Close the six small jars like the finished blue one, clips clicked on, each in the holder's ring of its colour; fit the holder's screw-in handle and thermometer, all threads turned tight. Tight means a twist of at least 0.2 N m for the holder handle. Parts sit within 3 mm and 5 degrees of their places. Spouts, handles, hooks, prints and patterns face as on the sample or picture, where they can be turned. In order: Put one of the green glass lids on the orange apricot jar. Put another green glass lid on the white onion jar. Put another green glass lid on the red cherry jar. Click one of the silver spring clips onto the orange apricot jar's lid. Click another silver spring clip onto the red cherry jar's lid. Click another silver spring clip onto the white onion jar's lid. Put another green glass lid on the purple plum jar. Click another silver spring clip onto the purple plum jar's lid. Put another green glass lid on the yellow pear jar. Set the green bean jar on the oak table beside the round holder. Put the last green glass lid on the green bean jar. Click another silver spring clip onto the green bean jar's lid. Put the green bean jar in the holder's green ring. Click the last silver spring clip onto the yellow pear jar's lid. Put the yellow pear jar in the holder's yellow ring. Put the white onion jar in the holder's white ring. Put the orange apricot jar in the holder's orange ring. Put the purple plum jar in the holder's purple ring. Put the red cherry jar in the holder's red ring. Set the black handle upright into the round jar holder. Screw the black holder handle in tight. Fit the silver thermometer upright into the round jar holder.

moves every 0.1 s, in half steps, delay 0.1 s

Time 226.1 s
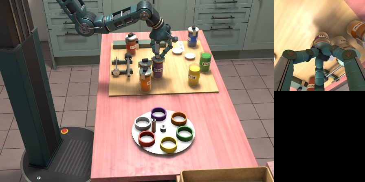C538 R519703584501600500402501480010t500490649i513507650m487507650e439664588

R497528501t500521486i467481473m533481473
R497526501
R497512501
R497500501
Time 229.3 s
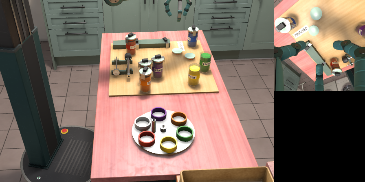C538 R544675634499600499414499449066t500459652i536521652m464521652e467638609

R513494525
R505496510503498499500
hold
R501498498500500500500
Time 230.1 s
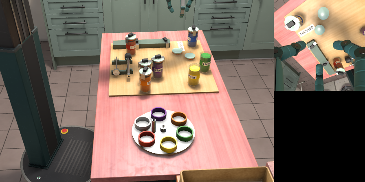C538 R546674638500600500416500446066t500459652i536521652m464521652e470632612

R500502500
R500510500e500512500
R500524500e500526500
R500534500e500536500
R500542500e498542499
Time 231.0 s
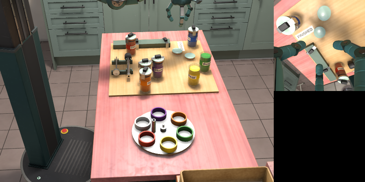C538 R546687639500600500416500446066t500459652i536521652m464521652e470645612

R500544500e500544500
R500544500e498544499
R500544500e498544499
R500540500e500544500
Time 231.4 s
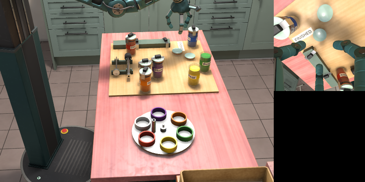C538 R546697639500600500416500446066t500459652i536521652m464521652e469654612

R500542500e500544500
R500544500e500544500
R500544500e500544500
R500542500e500544500
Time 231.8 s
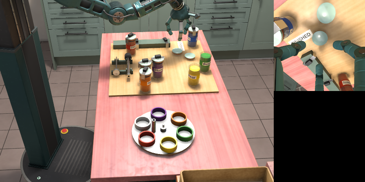C538 R546706639500600500416500446066t500459652i536521652m464521652e470664612

R500542500e500544500
R501538498e500542500
R500530500e502540501
R500518500e500526500
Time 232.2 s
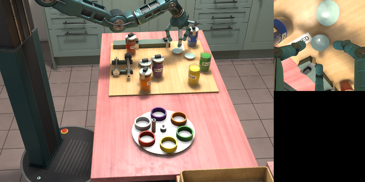C538 R546716639500600500416500446066t500459652i536521652m464521652e470673612

hold
hold
R498502499
hold
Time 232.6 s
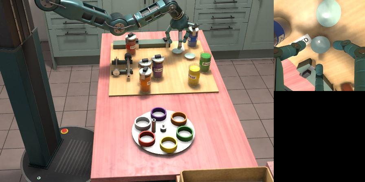C538 R546718639500600500416500446066t500459652i536521652m464521652e470677612

hold
R498524499
R497546498
R497548498
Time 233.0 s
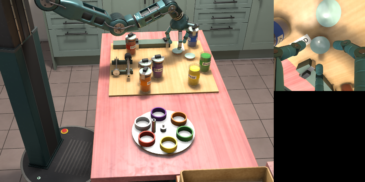C538 R546720638500600500416500446066t500459652i536521652m464521652e469677612

R501536498
R501526498
R500516500
R500508500
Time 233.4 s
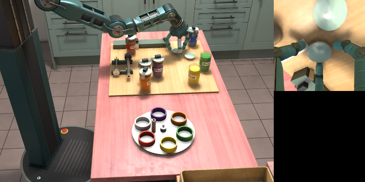C538 R546728638500600500416500446066t500459652i536521652m464521652e468679611

hold
hold
R500502500t500505500i495497500m505497500
Rt500511500i491495500m509495500
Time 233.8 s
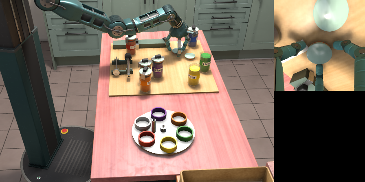C538 R546729638500600500416500446066t500459652i536521652m464521652e468680611

Rt500503499i495497499m504497499
Rt500507498i489494497m511494497
Rt500512496i484491494m516491494
Ri483490494m517490494
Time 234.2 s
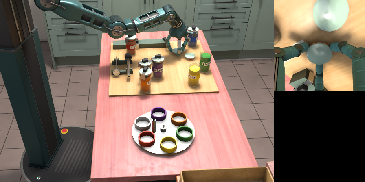C538 R546729638500600500416500446051t500466651i529517652m471517652e468680611

R501484494
R503456483t500511497
R507436462500502500500
R511432434500504500500
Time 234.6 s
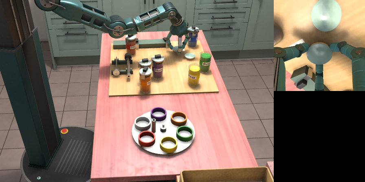C538 R546723636500600500416500446049t500467651i529517651m471517651e469679611

R515440412500506500500
R517448405500506500500
R518452403500506500500
R518456403
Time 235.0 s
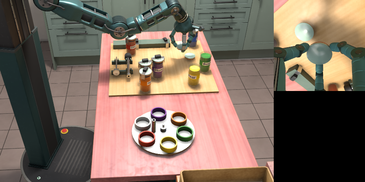C538 R550710617500600500413500450049t500467652i529517651m471517651e472676602

R518460400499504502500
R519462398499506502500
R518466396500508500500
R518472396500506500500
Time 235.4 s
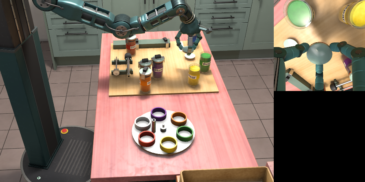C538 R554702595500600500412500453049t500467652i529517651m471517651e477669591

R518478400500506500500
R517486405498506499500
R514500424498504499500
R508512453500502500500
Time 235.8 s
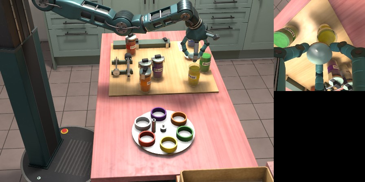C538 R558698573500600499410499457049t500467652i529517651m471517651e479659579

R504514479
R503508492
hold
hold
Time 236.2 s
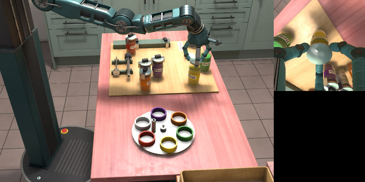C538 R559700569499600500409499458049t500467652i529517651m471517651e480655575

R499516502
R500530500498502499500
R500528500
R500518500500500500500
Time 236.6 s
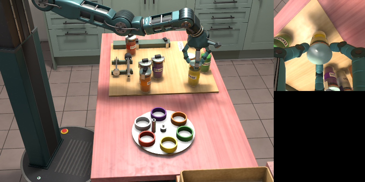C538 R559705569500600499409499459049t500467652i529517651m471517651e479657575

R500510500
R498506499
hold
R500502500
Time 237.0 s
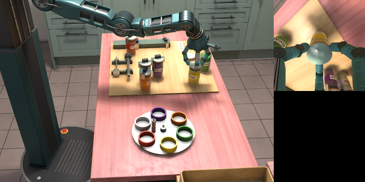C538 R559707569500600499409499458049t500467652i529517651m471517651e479658575

hold
hold
Rt500509497i488494496m512494496
R500502500t500503499i496498499m504498499
Rt500499500i501500500m499500500
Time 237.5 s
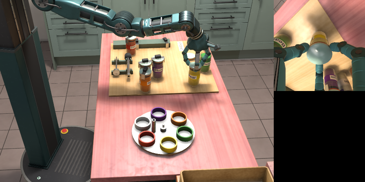C538 R559707569500600499409499458050t500467651i529517652m471517652e479658575

R500500500t500499500
R500498500t500498500i501501500m499501500
Rt500498500i502501500m498501500
R500496500t500494500i505503500m495503500
R502492501t500491500i508505500m492505500
R505472508499502497500t500492501
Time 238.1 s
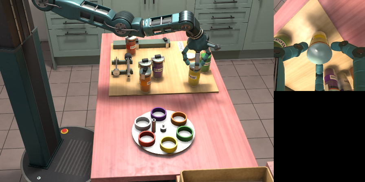C538 R559706569500600499409499458058t500463652i532519652m468519652e479658575

R510452518499504494500m496503501
R521448542495508485500
R535456564493514477500t500499500i501501501
R541470578494516472500
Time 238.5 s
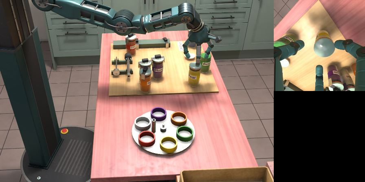C538 R562698573505600498408504461073t500455653i539522652m461523653e479658579

R543480579494516472500
R542494573495516473500
R539504567497514475500
R525516546499510483500
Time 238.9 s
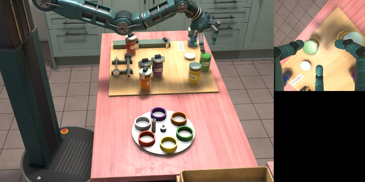C538 R571693590525597492406522472075t500454652i540523653m461523653e478664591

R514520523499504490500
R506516509
hold
hold
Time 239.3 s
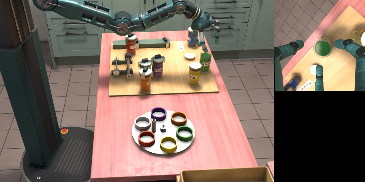C538 R575697596533594490407530476075t500454652i540523653m461523653e477668596

hold
R498540499
R498578496
R498584496
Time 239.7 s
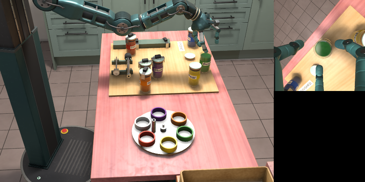C538 R575699596533594490408530476075t500454652i540523653m461523653e477669596

R501564498
R500546500
R499528502
R499514502
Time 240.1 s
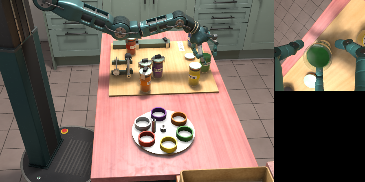C538 R575714596532594490407529476075t500454652i540523653m461523653e474673595

hold
hold
hold
Rt500506500i495497500m505497500
Rt500511500i490494500m510494500
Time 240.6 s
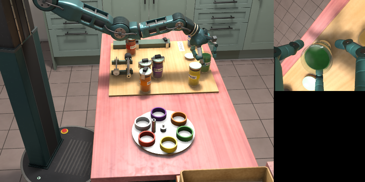C538 R575716596533594490407530476075t500454652i540523653m461523653e474674595

Rt500512500i489494500m511494500
Rm507496500
Rt500507498i491495497m509495497
Rt500516494i480489491m521488491
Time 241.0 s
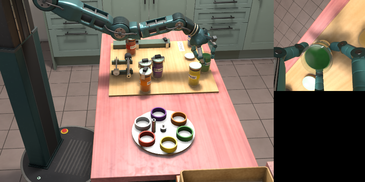C538 R575716596533594490407530476052t500466653i530517653m470517653e474674595

Rt500525489i470483483m532482482
Rt500525489i469482483m532481482
R500476500i470483483
R500434500
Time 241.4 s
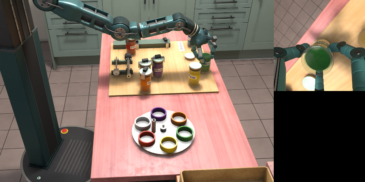C538 R575716596533594490407530476047t500469651i527516651m472516652e474674595

R501394498t500523490
R497376498
R477390476499490502500
R449422442500474504500
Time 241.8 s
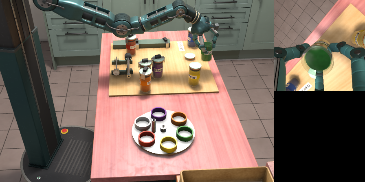C538 R575697596533594490408530476047t500469651i527516651m472516652e477669595

R426456414501464506500
R417476403501460506500
R415486402501456503500
R414492404501456503500
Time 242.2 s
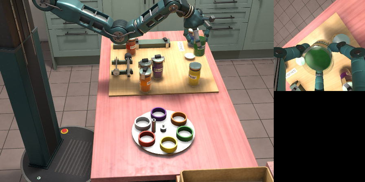C538 R561686580532595497415527455047t500469651i527516651m472516652e474673582

R413500405501456503500
R413504405502456501500
R414512404503456499500
R415518402503456499500
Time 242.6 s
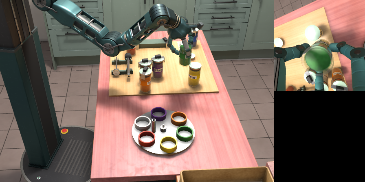C538 R543685560531595508434527430047t500469651i527516651m472516652e466677564

R423536412501462498500
R436560429502470497500
R457584456503478499500
R481600481
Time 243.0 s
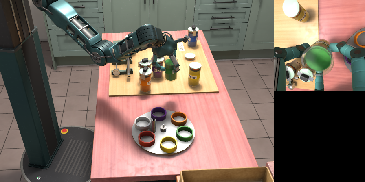C538 R527693542529594517456529415047t500469651i527516651m472516652e457679550

R497592498
R500566500
R500534500i470484484m532482482
Ri470484484
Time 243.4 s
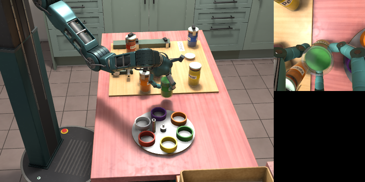C538 R525712539528594519460530413047t500469651i527516651m472516652e452685551

Ri470484484
Ri470484484
Ri470484484
Ri470484484
R499498502i470484484
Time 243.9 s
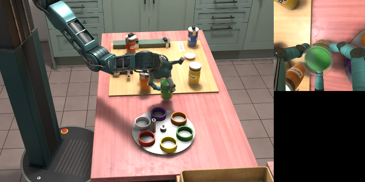C538 R524713539528594519460529413047t500469651i527516651m472516652e452686551

R499502502499500502500i470484484
R501508503498500503500t500523491i470484484
R502510501497500505500i469484484
R502508501497500505500i469484484
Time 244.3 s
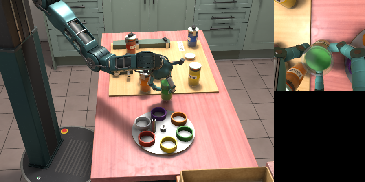C538 R525715540526595518460528413047t500469651i527516651m472516652e452686552

R502508501495500504500i469485484
R501508503i469485484
R499508502499500502500i469485484
R500510500i469485484
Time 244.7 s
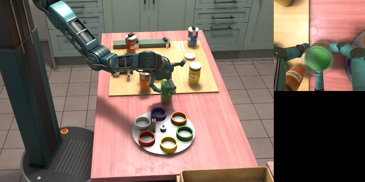C538 R525717540524596516459524412047t500469651i527516651m472516652e453686553

R500508500i469485484
R500504500i469485484
Ri469485484
Ri469485484
Ri469485484
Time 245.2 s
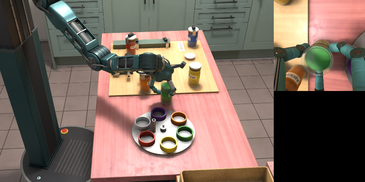C538 R525719540523596516459524412047t500469651i527516651m472516652e453686553

Ri469485484
R499500502t500520492i473487487m529485485
R499502502t500508497i488494496m513493495
Rt500499500i500500501m500500501
Rt500499500i501500500m499500500
Rt500499500i501501500m499501500
R500500500t500499500i501501500m499501500
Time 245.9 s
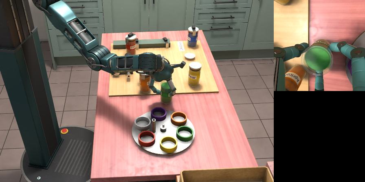C538 R525719540524596515459524412051t500466651i529517652m470517653e453686553

R500498500t500496500i504502500m496502500
Rt500489501i510506500m491505500
R500494500i509505500
R500458500m495503500
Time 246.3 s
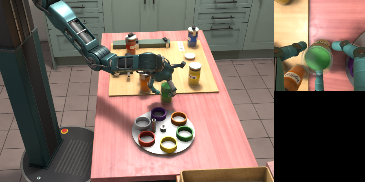C538 R525719540523596516459524412066t500459652i535520652m464521653e453686553

R502416501
R509402520501504503500
R520412548501510506500
R535444581500518507500
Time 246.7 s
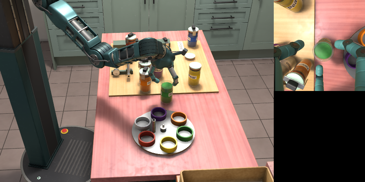C538 R526702543523596515457524413073t500455652i539523652m461522653e456682552

R548480608500524507500
R552504620501526510500
R552512620501526510500
R553516618501526510500
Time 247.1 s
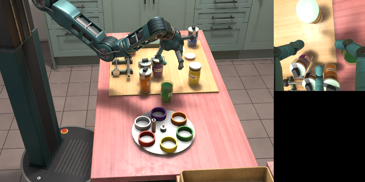C538 R536698566518598512440520422073t500455652i539523652m461522653e463682564

R553520618500528507500
R552522617499528506500
R552526617499526506500
R552530617499526506500
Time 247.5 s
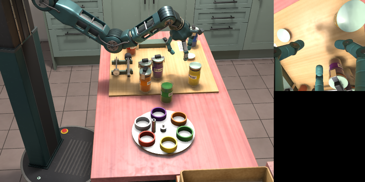C538 R547703592514599508424516436073t500455652i539523652m461522653e468682581

R551534615499526506500
R549540611499526506500
R546546604499524506500
R533544575498518503500
